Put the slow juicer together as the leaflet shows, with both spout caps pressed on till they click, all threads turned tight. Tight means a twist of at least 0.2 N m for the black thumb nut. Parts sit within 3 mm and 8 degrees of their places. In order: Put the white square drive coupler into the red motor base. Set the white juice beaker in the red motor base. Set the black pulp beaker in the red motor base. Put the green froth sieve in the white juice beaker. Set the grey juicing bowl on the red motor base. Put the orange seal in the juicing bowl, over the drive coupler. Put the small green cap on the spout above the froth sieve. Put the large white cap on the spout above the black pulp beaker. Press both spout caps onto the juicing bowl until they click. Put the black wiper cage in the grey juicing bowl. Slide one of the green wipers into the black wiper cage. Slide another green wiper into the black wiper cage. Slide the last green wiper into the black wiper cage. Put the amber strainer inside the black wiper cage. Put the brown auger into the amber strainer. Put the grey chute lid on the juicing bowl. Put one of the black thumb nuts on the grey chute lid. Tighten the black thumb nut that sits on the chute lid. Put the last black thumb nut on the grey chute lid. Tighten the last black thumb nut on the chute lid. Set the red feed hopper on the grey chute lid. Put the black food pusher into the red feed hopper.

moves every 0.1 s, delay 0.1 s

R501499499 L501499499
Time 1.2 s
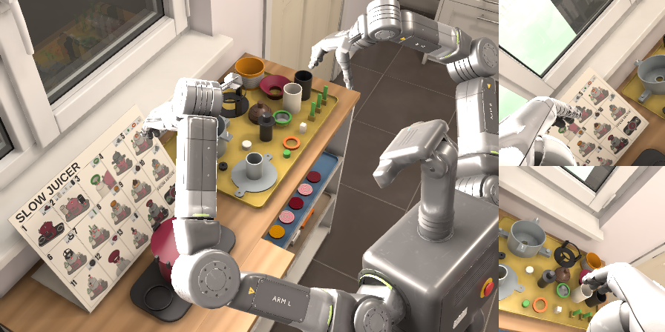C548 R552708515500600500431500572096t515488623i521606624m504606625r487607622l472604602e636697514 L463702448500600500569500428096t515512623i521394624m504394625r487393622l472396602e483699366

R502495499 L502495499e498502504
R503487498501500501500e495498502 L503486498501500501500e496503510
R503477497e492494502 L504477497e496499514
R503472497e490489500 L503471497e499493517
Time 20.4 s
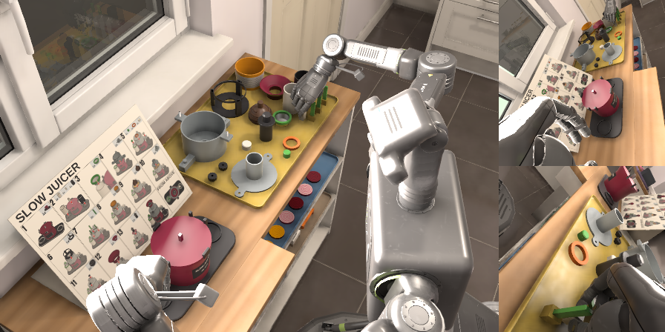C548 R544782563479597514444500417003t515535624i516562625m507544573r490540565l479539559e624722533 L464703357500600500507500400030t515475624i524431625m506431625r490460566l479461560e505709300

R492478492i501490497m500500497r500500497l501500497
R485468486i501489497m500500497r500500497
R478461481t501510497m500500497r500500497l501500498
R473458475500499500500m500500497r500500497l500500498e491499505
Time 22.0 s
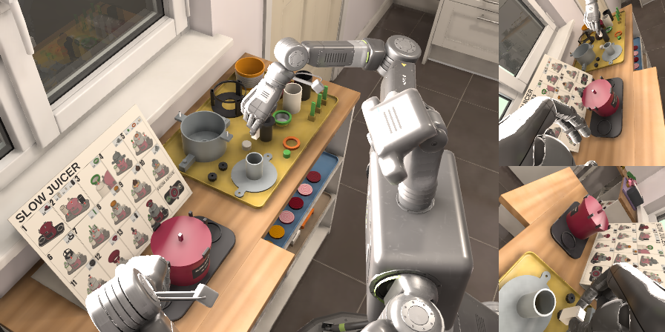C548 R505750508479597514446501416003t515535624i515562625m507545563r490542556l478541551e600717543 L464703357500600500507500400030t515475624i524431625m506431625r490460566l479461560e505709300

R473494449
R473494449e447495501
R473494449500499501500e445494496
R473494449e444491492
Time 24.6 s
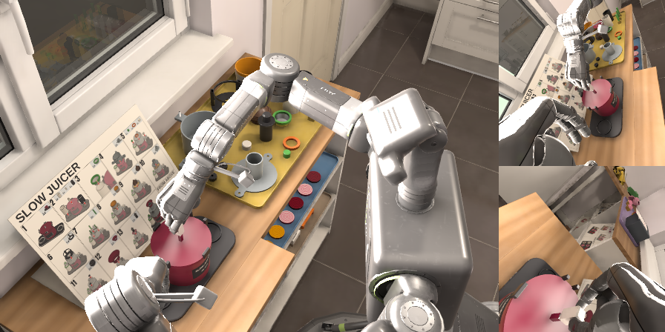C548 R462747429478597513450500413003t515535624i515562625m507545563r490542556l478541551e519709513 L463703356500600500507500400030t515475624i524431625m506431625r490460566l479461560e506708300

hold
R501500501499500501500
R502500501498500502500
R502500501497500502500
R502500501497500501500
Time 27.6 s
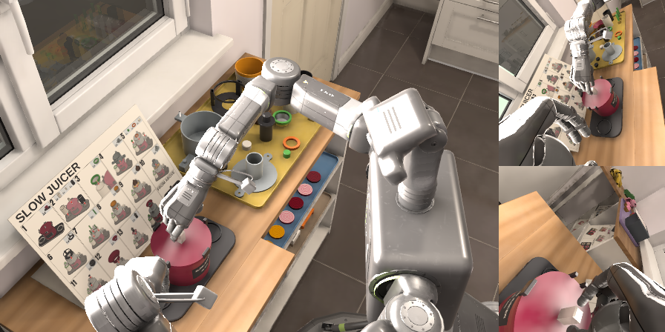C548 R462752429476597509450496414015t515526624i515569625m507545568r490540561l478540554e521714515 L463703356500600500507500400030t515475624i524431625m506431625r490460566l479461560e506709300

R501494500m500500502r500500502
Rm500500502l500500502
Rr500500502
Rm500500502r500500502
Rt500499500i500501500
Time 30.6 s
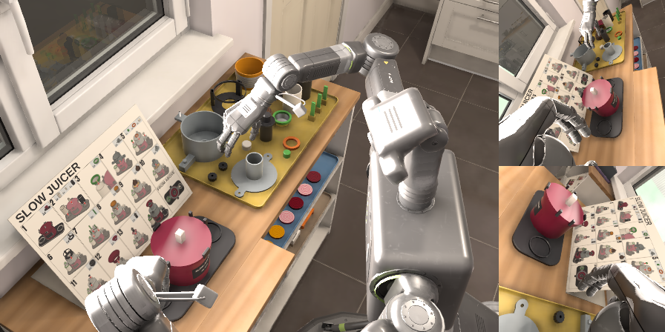C548 R496750499485598513422496437074t515503625i524591626m506592625r490540566l479539560e589716544 L464703357500600500507500400030t515475624i524431625m506431625r490460566l479461560e506709300

R526504554500509498500e543505492
R526504553500509498500e537506491
R526505553500508498500
R526505554499509499500
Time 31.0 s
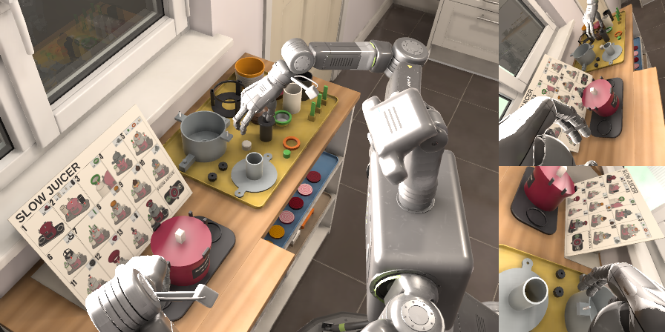C548 R507752520488598514415497447074t515503625i524591626m506592625r490540566l479539560e607718541 L464703357500600500507500400030t515475624i524431625m506431625r490460566l479461560e506708300

R526506553499509498500
R526504553500509498500
R526504553500508498500 L500499499
R526504553500508499500e512504494
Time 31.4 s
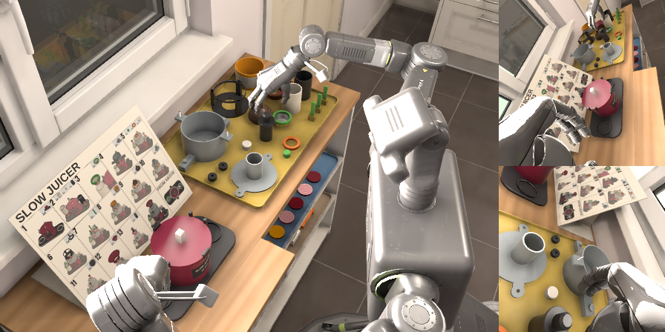C548 R518755542492599513409498458074t515503625i524591626m506592625r490540566l479539560e618719537 L464703357500600500507500400030t515475624i524431625m506431625r490460566l479461560e506708300

R525505553500508499500e507505496
R525505551500509499500
R523506546500508499500
R521507537500506499500
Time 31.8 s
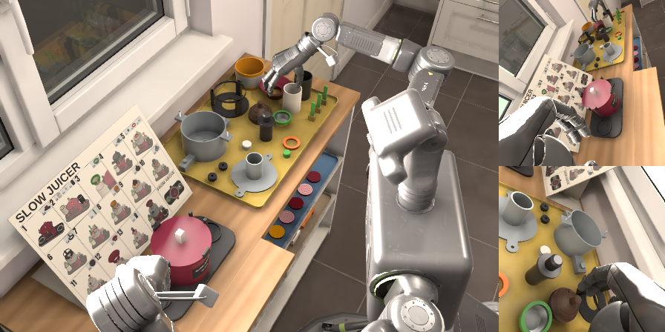C548 R528757564494599513405499469074t515503625i524591626m506592625r490540566l479539560e621720535 L464703357500600500507500400030t515475624i524431625m506431625r490460566l479461560e505709301

R517510525500504499500
R511508513
hold
hold
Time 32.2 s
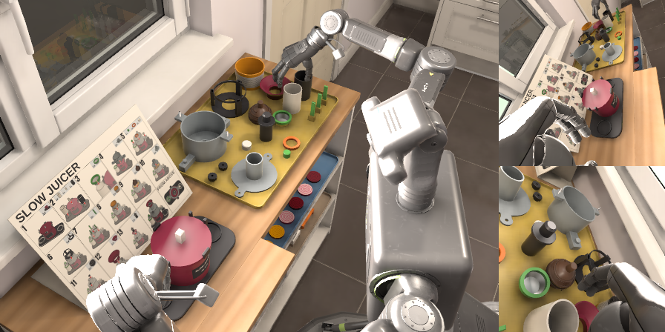C548 R536761576496599513403499475074t515503625i524591626m506592625r490540566l479539560e622720535 L464703357500600500507500400030t515475624i524431625m506431625r490460566l479461560e505709301

R499498499
hold
R500501499
R499509498
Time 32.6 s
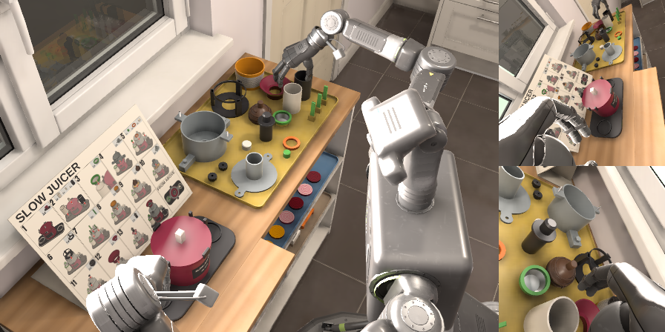C548 R536761576496599513403500475074t515503625i524591626m506592625r490540566l479539560e622720535 L464703357500600500507500400030t515475624i524431625m506431625r490460566l479461560e505709301

R498518497
R498522497
R500519498
R500511499
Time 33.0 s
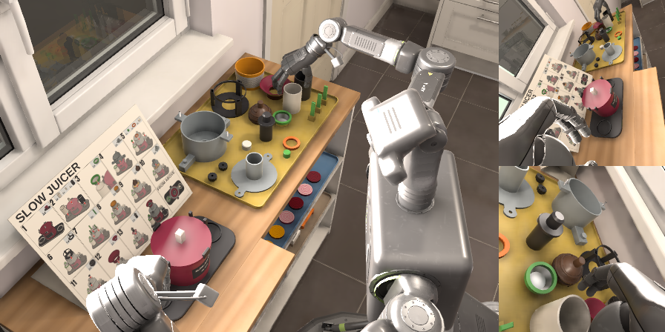C548 R535769576496599513403500475074t515503625i524591626m506592625r490540566l479539560e622720535 L464703357500600500507500400030t515475624i524431625m506431625r490460566l479461560e505709301

R500503499
hold
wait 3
R499498498
R499498497
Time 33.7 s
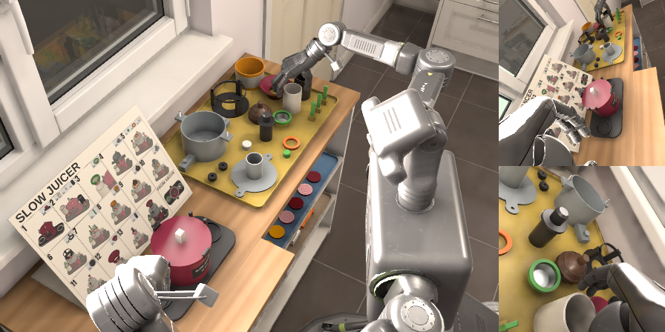C548 R535771576496599513403500475074t515503625i524591626m506592625r490540566l479539560e623720534 L464703357500600500507500400030t515475624i524431625m506431625r490460566l479461560e505709301

hold
hold
hold
Rt500503500i500496500m500495500
hold
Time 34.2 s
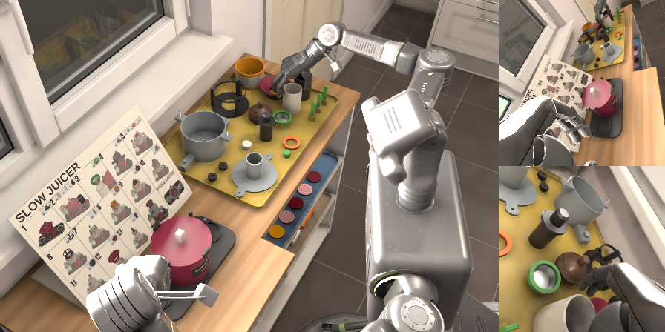C548 R535771575496599513403500475073t515503625i524591626m506591625r490540566l479539560e623720534 L464703357500600500507500400030t515475624i524431625m506431625r490460566l479461560e505709301

Ri500496500m500495500
Rt500503500i500496500m500495500
Ri500496500m500495500
Rt500503500i500496500m500495500
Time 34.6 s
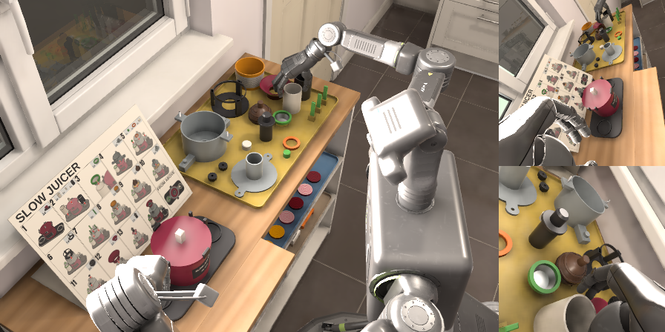C548 R535771575496599513403500475063t515506625i524586626m506584625r490540566l479539560e623720534 L464703357500600500507500400030t515475624i524431625m506431625r490460566l479461560e505709301

Rt500503500i500495500m500495500
Rt500503500i500495500m500495500
Rt500503500i500495500m500495500
Rt500504500i500495500m501500500
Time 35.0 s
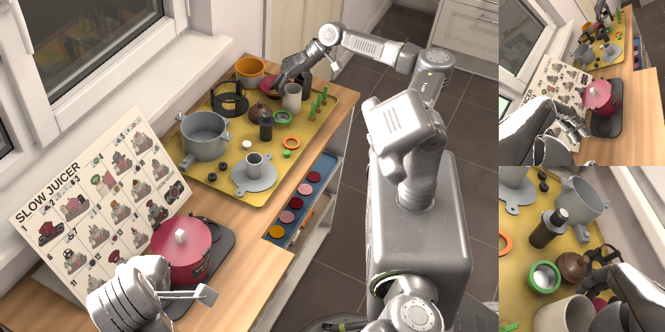C548 R535771575496599513403500475055t515509625i524580626m506579625r490540566l479539560e623720534 L464703357500600500507500400030t515475624i524431625m506431625r490460566l479461560e505709301

Rt500499500i500495500
R500497499t500504500i500498500m500497500
R499487496t501516498i499493499m499491498r500500498l500501498
R498475493t502529495i499488497m499486496r500500497l501500497
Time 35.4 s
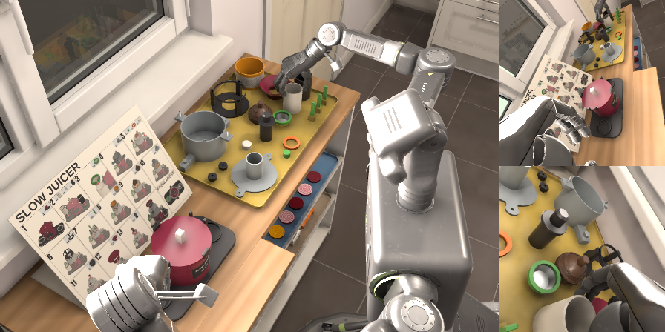C548 R535770575496599513403500475053t515509625i524577626m506578626r490540566l479539560e623720534 L464703357500600500507500400030t515475624i524431625m506431625r490460566l479461560e505709301

R497461487t502531494i499486497m500486496r500500497l501500497e502500499
R496452482t501532493i498483496m500483495r500500497l501501497
R494446478500501500500i498483497r500500497l501500497
R493447475r500500497l500500498
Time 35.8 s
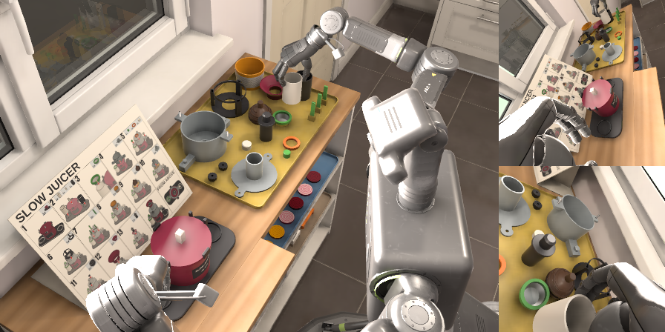C548 R534754570496599514403499475050t515511624i524576625m506577625r490540562l479540556e623720534 L464703357500600500507500400030t515475624i524431625m506431625r490460566l479461560e505709300

R490450469r500500497l500500498
R487455463
R484466456500501500500t503532494r500501498l500501498
R481476450e485499507
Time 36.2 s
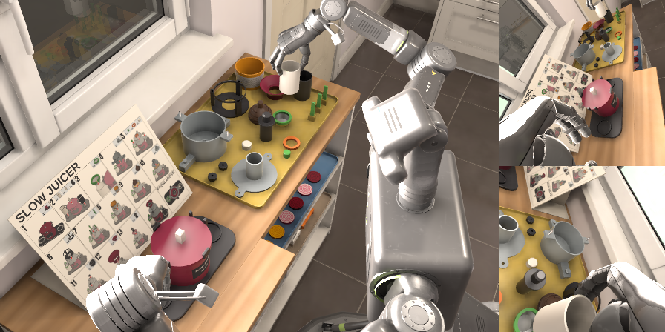C548 R529735557496599514403500476050t515511624i524576625m506577625r491540559l479540553e621717535 L464703357500600500507500400030t515475624i524431625m506431625r490460566l479461560e505709300

R478487446500501500500
R477494445500501500500r499501499l500501499
R477499445
R477499444499501500500
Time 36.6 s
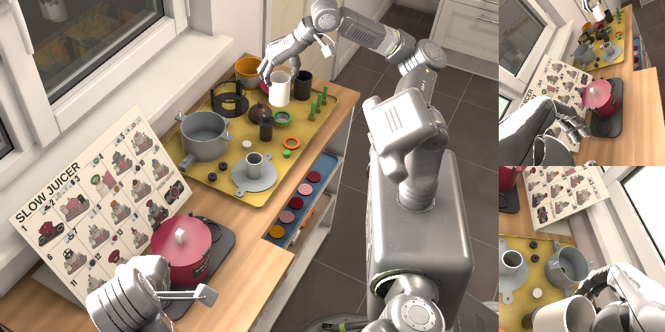C548 R521731536497599514403500478050t515511624i524576625m506576625r490541557l478541552e615717538 L464703357500600500507500400030t515475624i524431625m506431625r490460566l479461560e505709300

R477499444r500501499l500501499
R477499444500501500500
R477500444500501500500
R477500445
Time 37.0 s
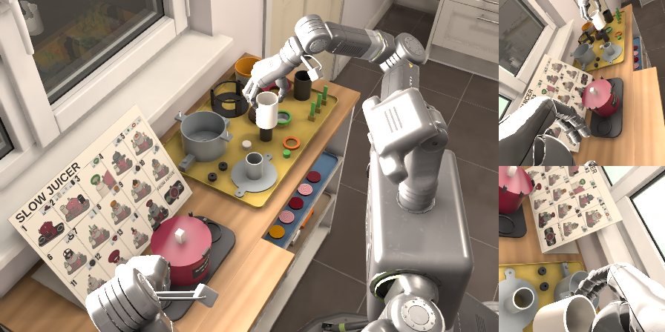C548 R511731513497599514402500479050t515511624i524576625m506576625r490542556l478542551e602715542 L464703357500600500507500400030t515475624i524431625m506431625r490460566l479461560e505709300

R477499445499501500500
R477499445e433496499
R477499445e432494493
R478499445500501501500e431492486
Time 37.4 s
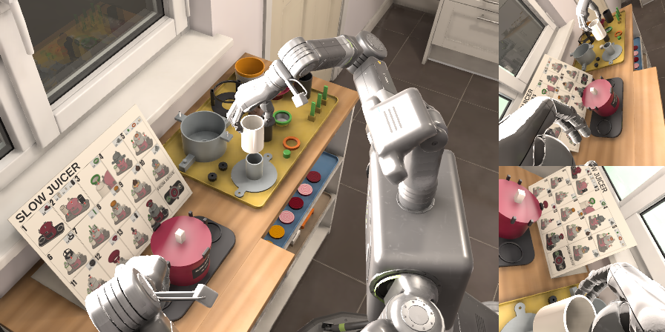C548 R501731491498599514402501480050t515511624i524576625m506576625r490542556l478542551e577715544 L464703357500600500507500400030t515475624i524431625m506431625r490460566l479461560e505708300

R478499444e431491480
R478499444500501501500
R478499445
R479499445500501500500
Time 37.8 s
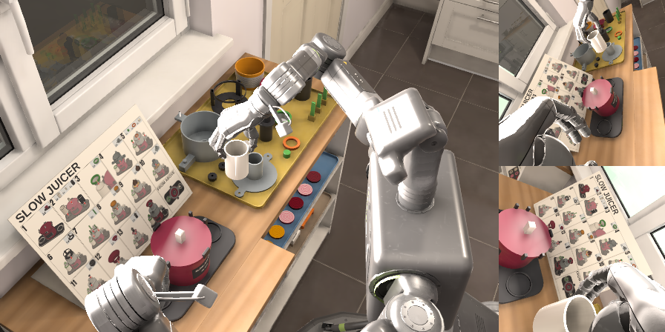C548 R492731468498599514402500481050t515511624i524576625m506576625r490542556l478542551e549711537 L463703357500600500507500400030t515475624i524431625m506431625r490460566l479461560e505708300

R478499446
R478499445499501500500
R478499446
R478499445500501501500e462489452
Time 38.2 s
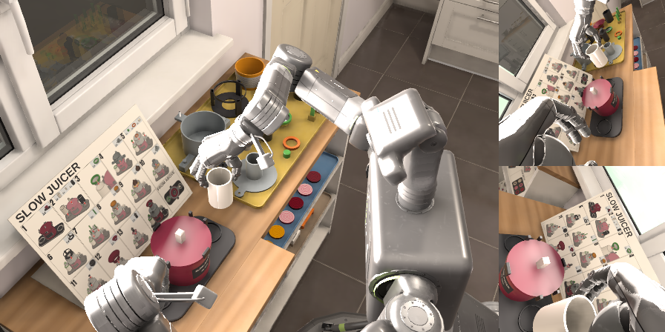C548 R482731446499599514401501483050t515511624i524576625m506576625r490542556l478542551e526707520 L463703356500600500507500400030t515475624i524431625m506431625r490460566l479461560e506708300

R479500446500501501500
R479499446500501501500
R479499447
R478499447499501501500
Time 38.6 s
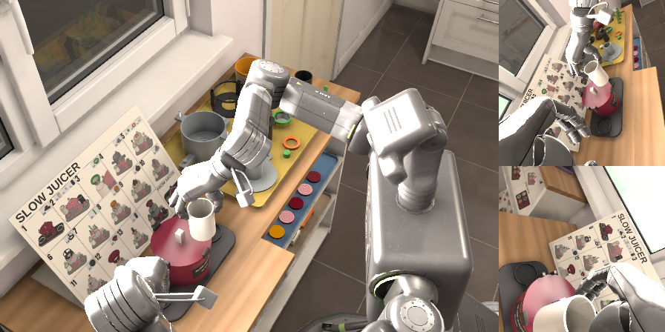C548 R473732424499599514401501484050t515511624i524576625m506576625r490542556l478542551e512704500 L463703356500600500507500400030t515475624i524431625m506431625r490460566l479461560e506708300

R477503449499501501500
R475508451499502501500e488497450
R472518458e490504454
R470529469e493512466
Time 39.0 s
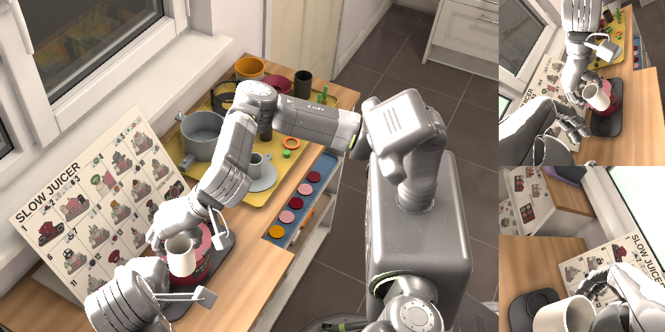C548 R463734402499599514401501487050t515511624i524576625m506576625r490542556l478542551e504702478 L463703356500600500507500400030t515475624i524431625m506431625r490460566l479461560e506708300

R472542488e494524482
R475548504e496528497
R480549517499501500500e498529510
R484543521
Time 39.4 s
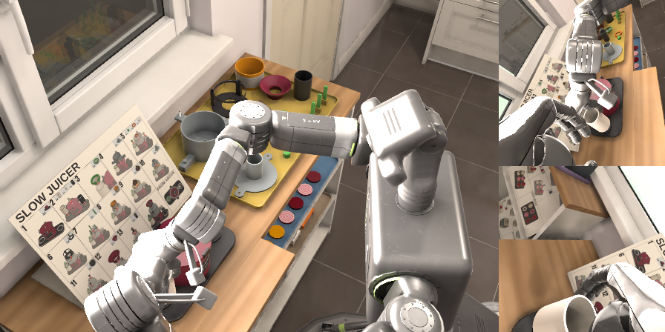C548 R452751398499599514401501487050t515511624i524576625m506576625r490542556l478542551e502710469 L463703356500600500507500400030t515475624i524431625m506431625r490460566l479461560e505708300

R490533519
R494523514500500501500
R498511507
hold
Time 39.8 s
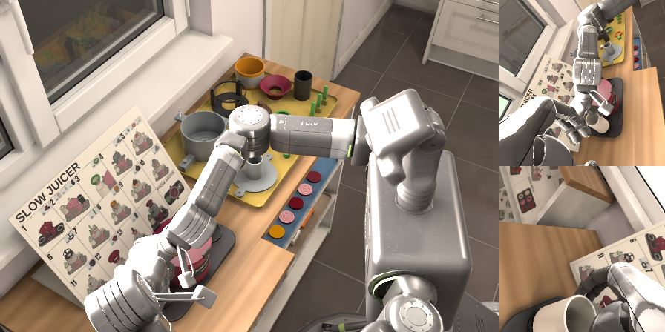C548 R447764404499599514401500488050t515511624i524576625m506576625r490542556l478542551e502718475 L463703356500600500507500400030t515475624i524431625m506431625r490460566l479461560e506708300

hold
R501499501
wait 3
R502499502
R502499503
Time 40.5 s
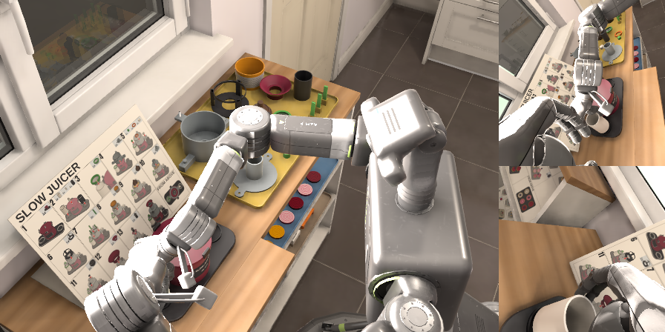C548 R447765404498599514401500488050t515511624i524576625m506576625r490542556l478542551e502719475 L463703356500600500507500400030t515475624i524431625m506431625r490460566l479461560e506709300

hold
hold
hold
R501499500501500500500
R501501499
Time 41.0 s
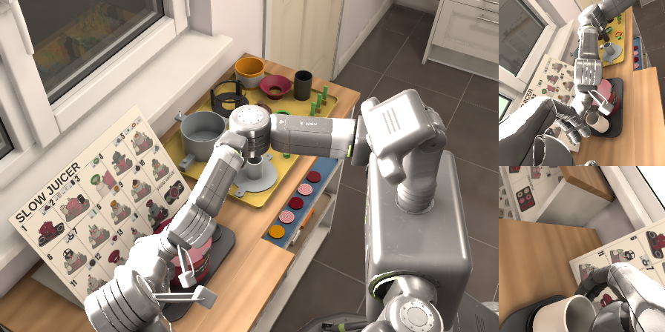C548 R447765405498599514401500488050t515511624i524576625m506576625r490542556l478542551e502719476 L463703356500600500507500400030t515475624i524431625m506431625r490460566l479461560e505709300

R501504499501500501500
R501506501
R501507501
R501506501
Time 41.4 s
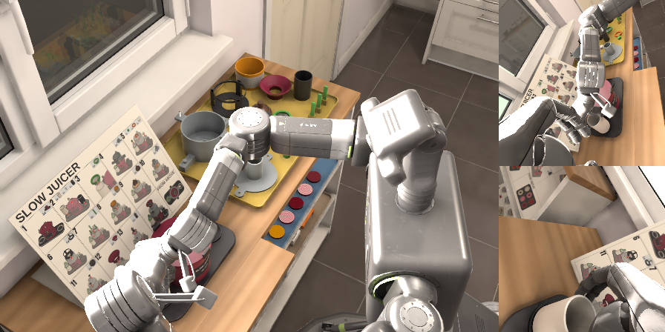C548 R447767405498599515401500488050t515511624i524576625m506576625r490542556l478542551e502720475 L463703356500600501507500400030t515475624i524431625m506431625r490460566l479461560e505709300

R501504501
hold
R501499501
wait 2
Rt501517498i499492499m500492498
Rt499500500i500499500m500499500
Rt500499500i500501500m500501500
Rt500499500i500502500m500502500
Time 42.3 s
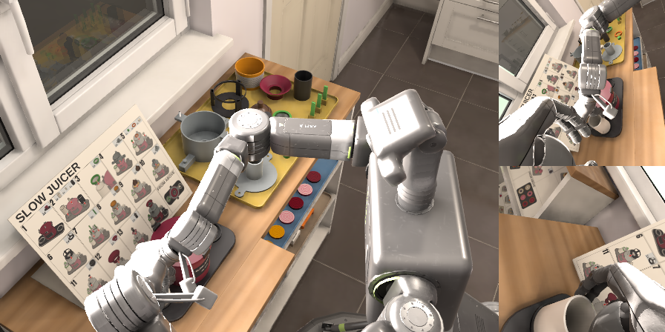C548 R447769405498599515401500488051t515509624i524576626m506577625r490542556l478542551e502721475 L463703356500600500507500400030t515475624i524431625m506431625r490460566l479461560e505708300

Rt500499500i500502500m500502500
Rt500498500i500503500m500503500
Rt500494500i500509500m500508500r500500503l500498503
R501497501t500496500i500510500m500509500r500499504l500499503
R502486502t500499500r500498507l501498506
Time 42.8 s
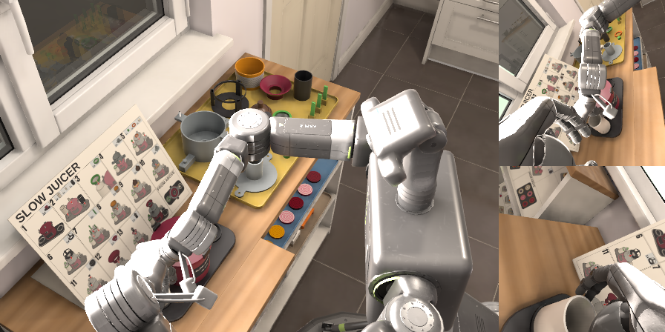C548 R447769405498599515401500488064t515504625i524584626m506584625r490542558l478541552e502721475 L463703356500600500507500400030t515475624i524431625m506431625r490460566l479461560e505709300

R505473503l500499504
R512459506r500499504l500500503e501477507
R520453511t500501500r500500502l500500502e503473513
R526454521r500500502e506475522
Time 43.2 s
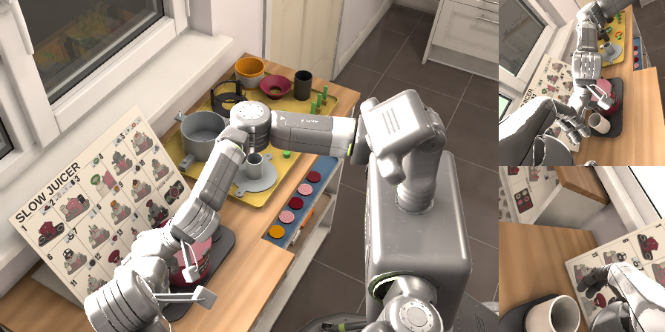C548 R450757406497599515401499488068t515505625i524588626m506588625r490540564l478540557e502716476 L463703356500600501507500400030t515475624i524431625m506431625r490460566l479461560e505709300

R529463532499500499500e510483533
R529478544r500500501l501500501e514493544
R528492553499500499500e519501552
R527502556499500499500e524507555
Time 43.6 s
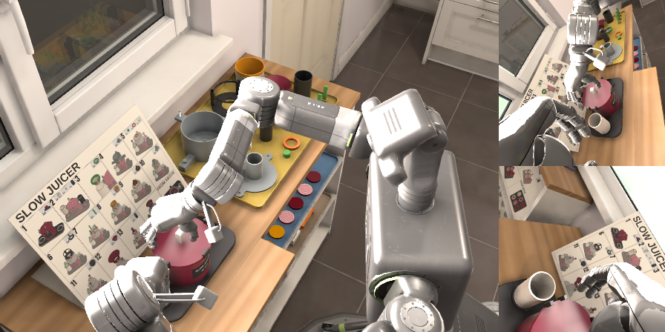C548 R461745419497599514401499488068t515505625i524588626m506588625r490540566l479540559e506709490 L464703356500600501507501400030t515475624i524431625m506431625r490460566l479461560e506708300

R526504557498500499500l500499501e529508553
R527504556e534508552
R527504556499500499500e539508550
R527504555e544508549
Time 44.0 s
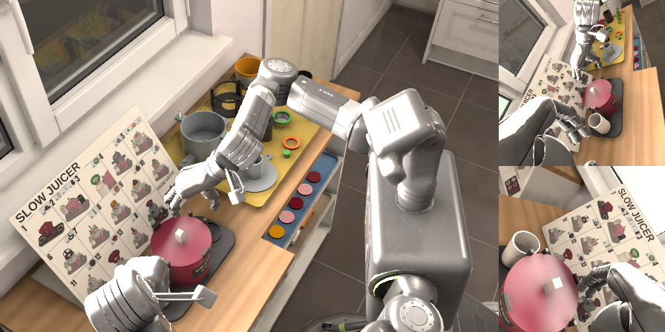C548 R472746442498599512401499487068t515505625i524588626m506588625r490540566l479539560e518712512 L463703356500600501507501400030t515475624i524431625m506431625r490460566l479461560e506709300

R526504556499500499500
R526504555
R526503556499500499500
R527504555
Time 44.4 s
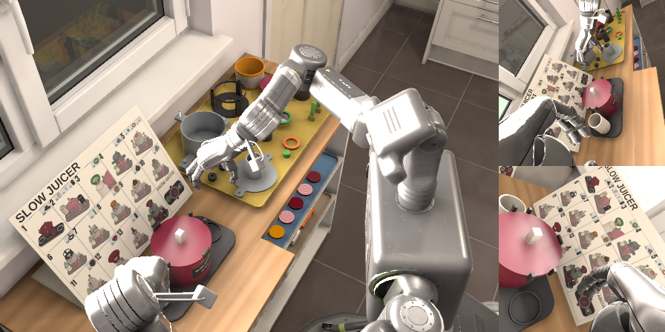C548 R482748464498599510401500487068t515505625i524588626m506588625r490540566l479539560e538715531 L463703356500600501507501400030t515475624i524431625m506431625r490460566l479461560e506709300

R527504555499500499500
R526503554499500500500
R526503554499501500500
R526503554499501500500
